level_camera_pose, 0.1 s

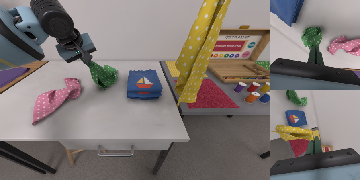R 203 -93 300, -17 66 73, -1 -74 67, 2. L -203 199 424, -1 83 55, -86 27 -42, 2. Base. Head 0 40. Camera 1176, 0 64 77, 100 0 0
R551477325483566573499426567002 L449550356499583555414527458002 B500500500 E500500

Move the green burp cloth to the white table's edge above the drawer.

R551477325483566573499426567000 L449550356499583555414527457000 B442515501 E500499
